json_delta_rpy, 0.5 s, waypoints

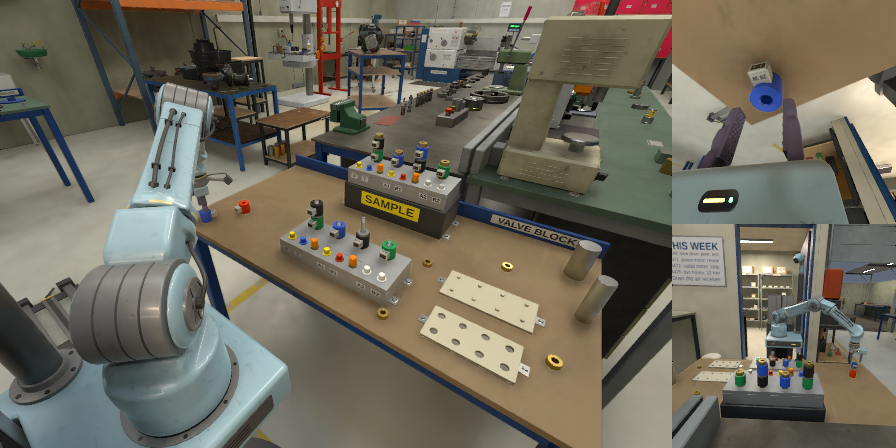R 437 533 61, 0 0 -100, -30 -95 0, 46. Base. Camera -3 -343 572, 67 50 -55, 60 -80 0

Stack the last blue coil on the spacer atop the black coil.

{"arm": {"position": {"x": 1.9, "y": 0.6, "z": -21.5}, "rotation": {"roll": 0.0, "pitch": 0.0, "yaw": 0.4}}, "base": {"forward": 0.0, "left": 0.2, "turn_left": 0.0}}
